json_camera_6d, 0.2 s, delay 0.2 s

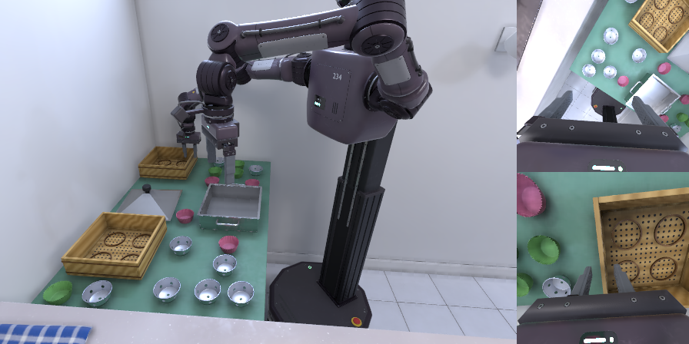R -348 -87 1459, -3 88 48, -100 -6 3, 40. L -92 -10 686, -3 88 47, -46 -43 78, 110. Base. Camera 715, 3 -88 -47
{"right": {"position": [-0.348, -0.087, 1.459], "rotation": [-0.055, 0.477, -0.877, -0.998, -0.057, 0.032], "gripper": 0.040}, "left": {"position": [-0.092, -0.010, 0.686], "rotation": [-0.890, 0.191, -0.414, -0.455, -0.434, 0.777], "gripper": 0.110}, "base": [0.000, 0.000, 0.000]}

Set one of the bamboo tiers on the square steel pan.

{"right": {"position": [-0.350, -0.053, 1.476], "rotation": [-0.056, 0.476, -0.878, -0.998, -0.057, 0.033], "gripper": 0.000}, "left": {"position": [-0.093, -0.010, 0.686], "rotation": [-0.890, 0.191, -0.414, -0.455, -0.433, 0.778], "gripper": 0.110}, "base": [0.000, 0.000, 0.000]}
